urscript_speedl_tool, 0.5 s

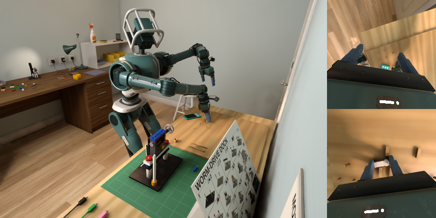R 319 613 1173, 33 94 -10, -28 -1 -96, 42. L 330 416 1360, 30 94 16, 47 0 -88, 100. Base. Camera 637, 1 42 91, 100 -3 0

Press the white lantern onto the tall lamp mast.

speedl(in_tool([0.022, 0.012, -0.053, -0.01, 0.00, 0.01]), a=5) # right
rq_move(181) # right
speedl(in_tool([0.000, 0.000, 0.000, 0.00, 0.00, 0.00]), a=5) # left
rq_move(24) # left
set_base([0.000, 0.000, 0.000])
